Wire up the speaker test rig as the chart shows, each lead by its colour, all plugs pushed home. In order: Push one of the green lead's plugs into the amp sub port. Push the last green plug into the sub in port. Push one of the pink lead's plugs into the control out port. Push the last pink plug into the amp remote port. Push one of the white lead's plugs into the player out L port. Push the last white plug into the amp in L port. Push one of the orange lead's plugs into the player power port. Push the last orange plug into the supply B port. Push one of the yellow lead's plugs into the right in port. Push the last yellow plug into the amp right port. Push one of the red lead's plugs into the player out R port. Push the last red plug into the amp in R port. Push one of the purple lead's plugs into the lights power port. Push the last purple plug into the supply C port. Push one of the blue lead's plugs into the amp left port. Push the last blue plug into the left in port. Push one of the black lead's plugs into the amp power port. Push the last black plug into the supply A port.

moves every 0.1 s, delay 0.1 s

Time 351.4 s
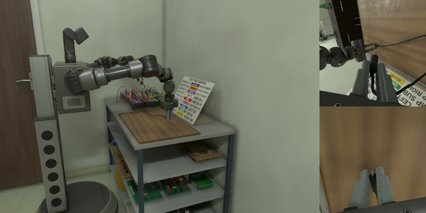C514 R519606606500600501417501444012e489516555 L469558678533553422517578560012e382525750

R468462543508512500500e493479507 L490508571527504492500
R466465547509513500500 L491507572528504492500
R465465548509514500500 L491506572528504491500
R464465548510514500500 L491505573527504491500e482481500
R464466548510514500500 L490505573526503492500e481486501
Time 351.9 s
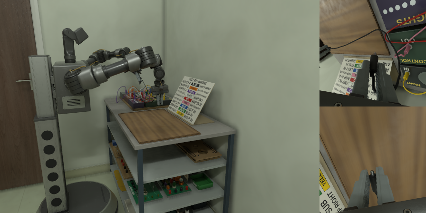C514 R502586627502599514407507464012e486506558 L462562715539578452531538587012e371513751

R464469547510514501500 L491505572524501493500e481492502
R460477548510513501500 L491504572519496495500e482497503
R456485548510513502500 L491504572512490497500
R452492548510513503500 L491504571507485499500
R451495548510513503500 L491506570503481500500
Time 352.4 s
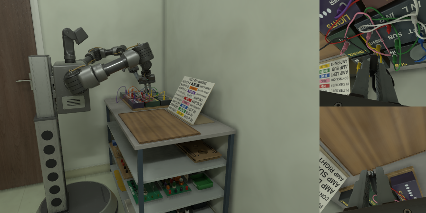C514 R480572651507595530401510490012e481501570 L456564752547586483530503595012e362509752

R451496547511513503500e486501537 L492514563502478500500
R454494547511513503500 L492526553501477500500
R469485552511513504500 L494540535501478500500
R488479552510512504500 L497548517501480500500e493522506
R499484535507508502500 L500553506501485500500e495522505
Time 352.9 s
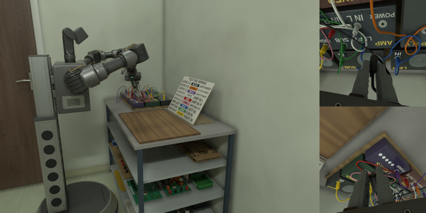C514 R456568676510589545401503515012e473502589 L451574781550587503494500600012e360516754

R501494512 L501548500500491499500e498521504
L500530498
R501499498501500500500
L500500499500499500500
hold
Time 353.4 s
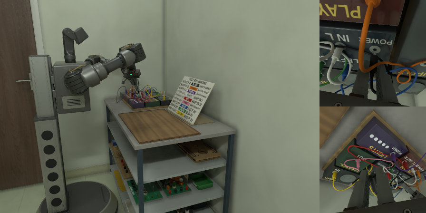C514 R456564685512586550402500522012e469502594 L451593782549586511479500598012e358524756

hold
L500500500
hold
R500499498
L499499500
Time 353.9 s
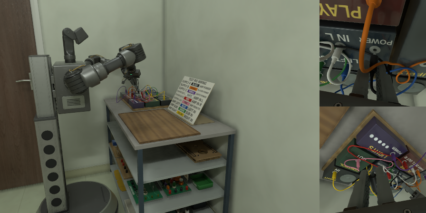C514 R456564685511586550402500522012e469502594 L451593782549587511478500598012e359524756

R500499499
hold
hold
hold
L502500499500508500500
L503501499500516500500
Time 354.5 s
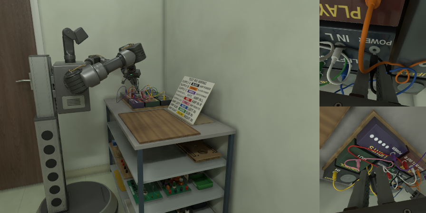C514 R456563685511586550402500522012e469502593 L451593782549587511479500598012e358524756

L503502499499520500500
L503502499499520500500
L503502499500519500500
L503501499500520500500
L503500499500520500500
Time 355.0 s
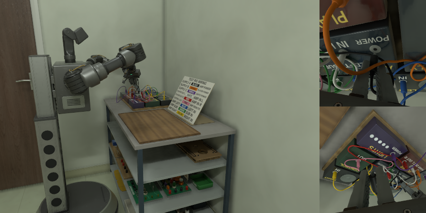C514 R456563685512586550402500522012e469502593 L452594782550587492514500599012e363524755

L503499499500519500500
L501499500500516500500
L499499500500513500500
L495498499500508500500
L492498499
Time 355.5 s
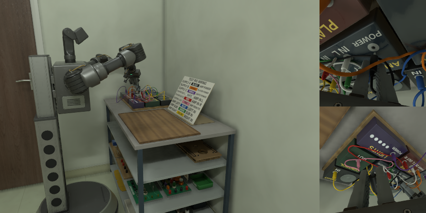C514 R456563685511586550402500522012e469502593 L453594782545586478543501590012e374522752

L493498499
hold
hold
hold
hold
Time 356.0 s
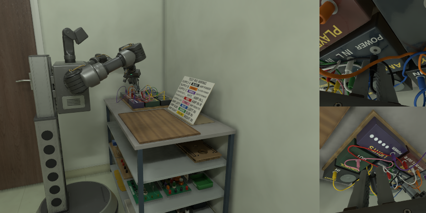C514 R456563685511586550402500522012e469502593 L451593781545586477544501590012e372522753

hold
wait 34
L500502500501500500500
L500504500
L499506500501500500500
L499508500
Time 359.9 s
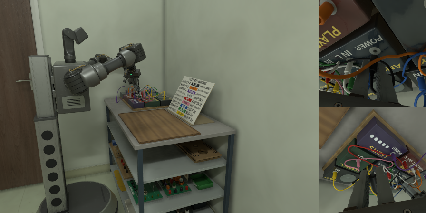C514 R456563685511586550402500522012e469502593 L451594782545587478544500590012e372522753

L500513500
L500517500
L500516500
L500513500
hold
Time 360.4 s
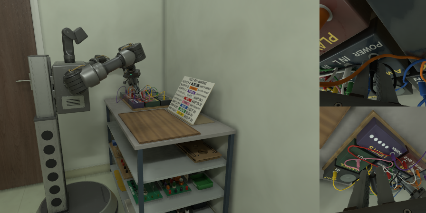C514 R455563684512586550402500522012e469502593 L451597781546586479543499590012e371525753

L500510500
L500505500
L500499500
L500498500
hold
hold
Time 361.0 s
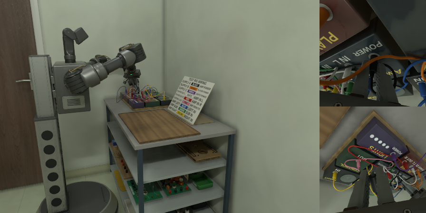C514 R456564685511586550402500522012e469502593 L451597782545587478544500590012e372524753

hold
L500498500500500500510
L500498500500500500509
hold
hold
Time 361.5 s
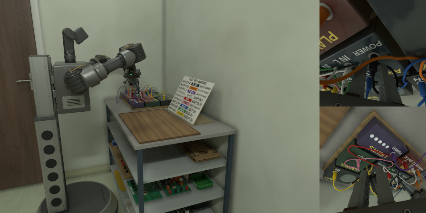C514 R456563685511586550402500522012e469502593 L451597782545587478544500590022e372524753

L499498500500499500500
L496487502500495500500
L493474504501490499504
L488462501500482500500
L485456497500476500506
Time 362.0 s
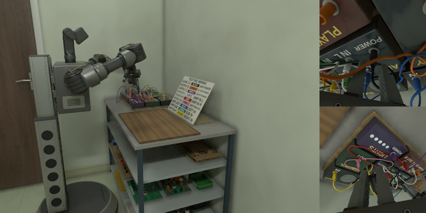C514 R456564685511586550402500522012e469502593 L449591783547587482537499593022e368522754

L482451491500475500500
L481450484499477500500
L483452473496484501500
L487457461492492502500e488484497
L495470447484499503500e497481495
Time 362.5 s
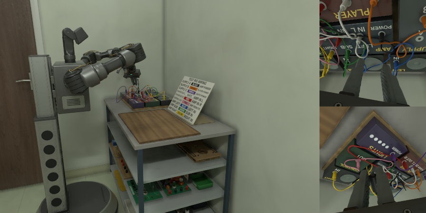C514 R456563685511586550402500522012e469502593 L441567776550586500498501600028e349516755

L502482436476504504500e505486496
L506491431470507504500e511495498
L508493430468509504500
L508494430468509504500
L508492428467509503500
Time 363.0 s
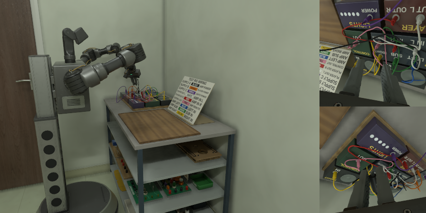C514 R456563685511586550402500522012e469502593 L442557745545581463502541591028e351512753

L508492430467509503500
L508492432468509503500
L509498436474507503500
L510505442481505502500
L512512449489503500500
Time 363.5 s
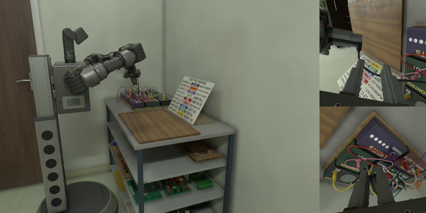C514 R456563685511586550402500522012e469502593 L448553710534552422510581558028e357524756

L512516456
L508512473e510505499
Le504502499
L501501499
hold
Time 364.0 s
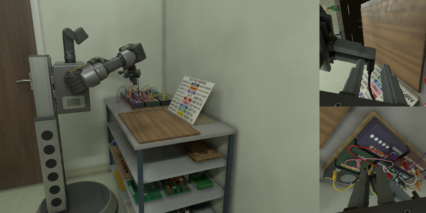C514 R456563685511586550402500522012e469502593 L453558692532544416511586550028e362530756

R500500500 L501500498
R500501500 L506503493499501500500
R500502500499500501500 L511505487
L511506488
L507504492
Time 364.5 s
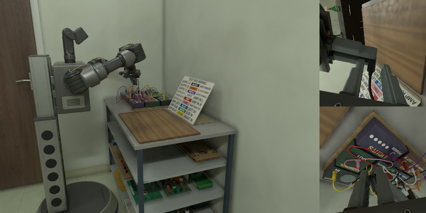C514 R455564685511586550402500522012e469502594 L455560690532543416512587549028e366531755

L503501496
hold
hold
L500500500499500500491
hold
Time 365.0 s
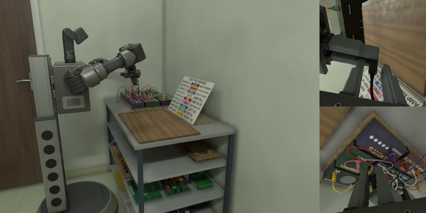C514 R456564685511586549402500522012e469502594 L457561688532543415512587548028e368531755

hold
hold
L500500500501500500481
hold
hold
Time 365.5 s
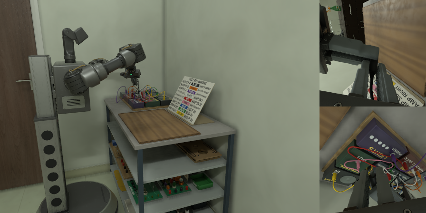C514 R456564685511586549402500522012e469502594 L457561688532543415512587548013e368532755

hold
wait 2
R500500500500500500516
hold
hold
L500500499
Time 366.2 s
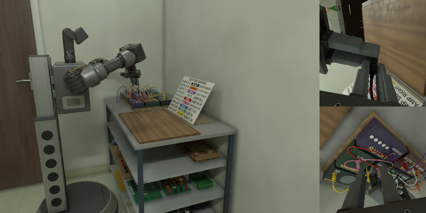C514 R456564685511586549402499522028e469502594 L457561688532543415511587548012e368531755

R498492495 L501496506
R496480489 L503489517501500500500
R492472490499499501521 L504481532508501497500
R487474500499498503500 L501476545519503493500e499458495
R484479510499497504527 L499473555527504490500e500445490
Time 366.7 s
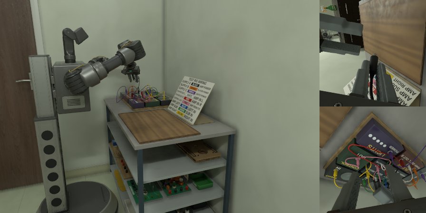C514 R454556682509587549402498521049e469498591 L458556698532548419514582555012e368528755

R483482515498497505500 L497472561531505490500e501442486
R484483516498497505526 L496475563531505490500e501446483
R484483515498497505500 L496480566529505491500e500452482
R484483514499497504527 L496488567526504492500e501463484
R484483515499497504500e480487513 L497495569523503493500e502473487
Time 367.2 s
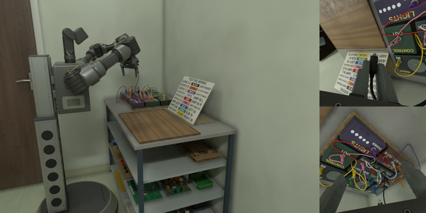C514 R445546689499589546402491516096e460493598 L456544730537577448531542585012e368502748

R487488512499498504500e483489509 L497501569521502494500
R493493507 L497504571520500494500
L497509570518494495500
L498515569515487497500
L497522566510479499500
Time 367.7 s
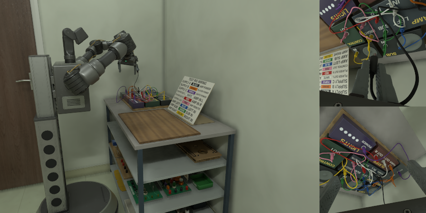C514 R440542693495589545402487514110e454489601 L453545766546586478531508595012e369494744

L497528564506471499500
L496534563503466500500e498530513
L496536561502463500500e503530511
L496540553501460500500
L496544541501459500500
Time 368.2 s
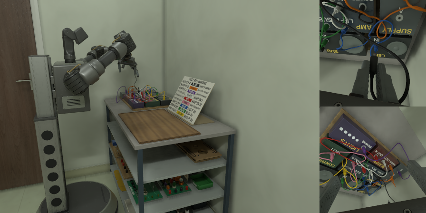C514 R440542693495589545402487514110e454489601 L450561798548587511476501597012e369505749

L496547527501459500500
R500500499 L496549515501460500500
L497551507501465500500
L498550502501476500500
L499538501501486500500
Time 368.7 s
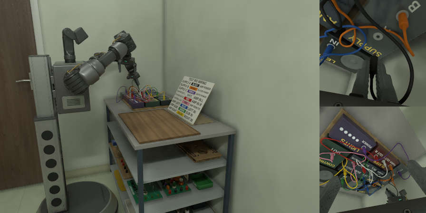C514 R440542693495589545402487514110e454489601 L447586808531587539421501561012e372519752

L499519500
hold
hold
hold
hold
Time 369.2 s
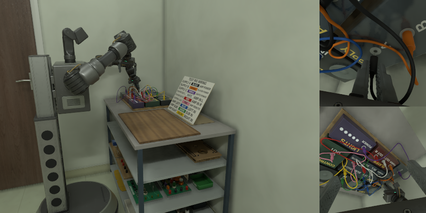C514 R440542693495589545402487514110e454489601 L447594808527587542416500555012e374524753

hold
R500500501
hold
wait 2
L500501500
L499503500500499500500e500497499
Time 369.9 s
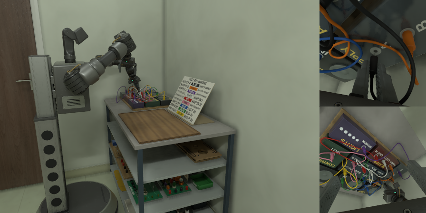C514 R440542693495589545402487514110e454489601 L447594808527587541416500555012e374524753

L499505500e501500500
L500507499e500502500
L500513500
L500517500
L500516500
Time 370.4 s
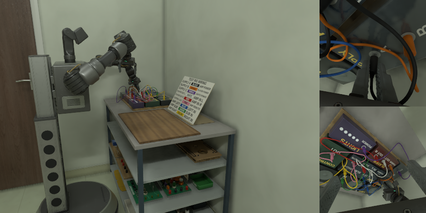C514 R440542693495589545402487514110e454489601 L447596808527586542416500554012e375524752

hold
hold
L500509500
L500504500
L500499500
L500497500
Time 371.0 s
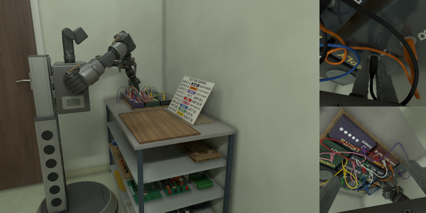C514 R440542693495589545402487514110e454489601 L447598808528586543416500554012e374525753

hold
L501497499500500499500
hold
R500500499 L501497499500500499510
L500497499500500500509
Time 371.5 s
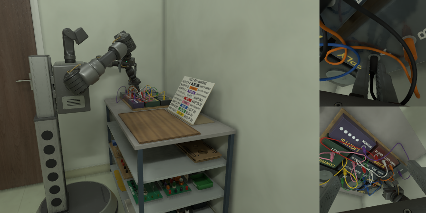C514 R440542694495589545402487514110e454489601 L447597808527587541416501554012e374525753

hold
hold
L498498499
L493485492
L488469483
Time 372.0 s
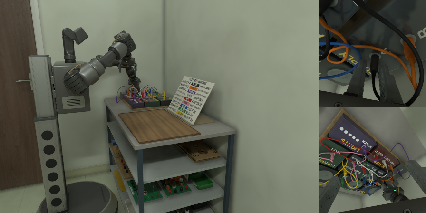C514 R441542693495589545402487514110e454489601 L447596808527587541416501554021e374525753

L485456477
L483449476500500500506e478477501
L484441476e480470497
L485436478500500501526e485464493
L487437481e490461489
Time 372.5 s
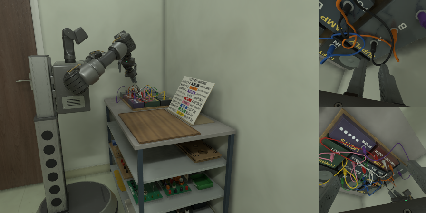C514 R440542693495589545402487514110e454489601 L440574797528587542416501554021e363514753

L490442485499500501535e494461487
L493452489e497465486
L495461493e499469486
L497477497e500481490
Le500492496
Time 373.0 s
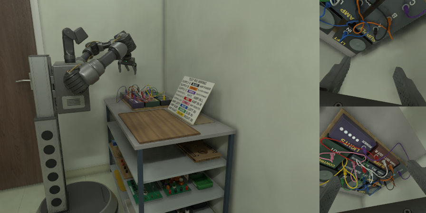C514 R441542693495589545402487514110e454489601 L435547790528587541416501554070e359496747

hold
hold
hold
hold
L501499499
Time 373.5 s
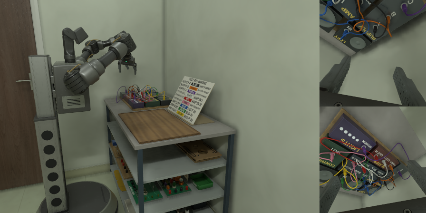C514 R441542694495589545402487514110e454489601 L435544790527587541416501554070e359494746

hold
hold
L500500499
hold
hold
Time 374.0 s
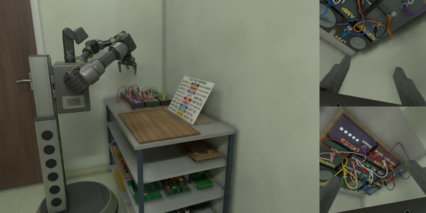C514 R441542693495589545402487514110e454489601 L435544790527587541416501554070e360494746

hold
hold
hold
hold
hold
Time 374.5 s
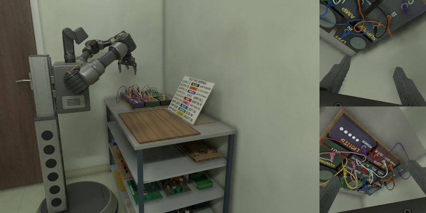C514 R441542693495589545402487514110e454489601 L435544790527587541416501554070e360494746

done
